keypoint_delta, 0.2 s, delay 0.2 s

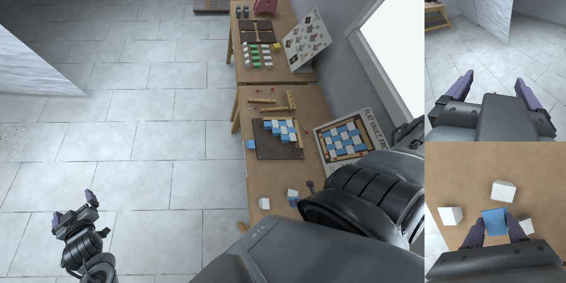R 454 826 -31, 0 100 0, 99 0 10, 48. L -508 570 -25, -72 44 55, 66 17 73, 94. Base. Head -36 69. Camera 926, 0 93 36, 100 0 0

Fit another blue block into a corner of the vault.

R529500616515500532484500466 L500500500 B500500500
